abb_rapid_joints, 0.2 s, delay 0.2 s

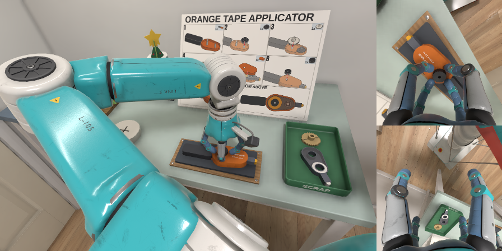R joints 108 21 -69 107 106 -90 19, 286 43 152, 0 0 -100, 0 100 0, 126, tips 0 -73 123, 72 0 123, 0 72 123, -72 0 123. L joints 28 102 -28 130 -84 79 -114, 320 417 45, 0 0 -100, -91 -41 0, 32, tips 0 23 123, 22 0 122, 0 -22 122, -23 0 123. Torso joints 353. Camera 17 249 465, 55 49 -68, 57 -81 -12
T_ROB_R: MoveAbsJ [108.4,21.3,-68.5,107.0,105.9,-90.0,19.1], vmax, fine, tool0;
T_ROB_R: g_MoveTo 126.1;
T_ROB_R: Set_thumb [0.0,-72.5,123.2];
T_ROB_R: Set_index [72.4,0.0,123.3];
T_ROB_R: Set_middle [0.0,72.4,123.3];
T_ROB_R: Set_ring [-72.4,0.0,123.3];
T_ROB_L: MoveAbsJ [27.6,101.5,-28.2,130.1,-84.1,78.6,-113.5], vmax, fine, tool0;
T_ROB_L: g_MoveTo 31.7;
T_ROB_L: Set_thumb [0.0,22.6,122.9];
T_ROB_L: Set_index [22.0,0.0,122.4];
T_ROB_L: Set_middle [0.0,-22.5,122.3];
T_ROB_L: Set_ring [-22.6,0.0,122.5];
Set_torso [352.7];

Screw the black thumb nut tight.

T_ROB_L: MoveAbsJ [28.1,102.3,-27.5,130.1,-82.7,79.1,-113.7], vmax, fine, tool0;
T_ROB_L: g_MoveTo 54.7;
T_ROB_L: Set_thumb [0.0,36.8,122.9];
T_ROB_L: Set_index [36.7,0.0,123.1];
T_ROB_L: Set_middle [0.0,-36.8,122.9];
T_ROB_L: Set_ring [-37.1,0.0,122.7];
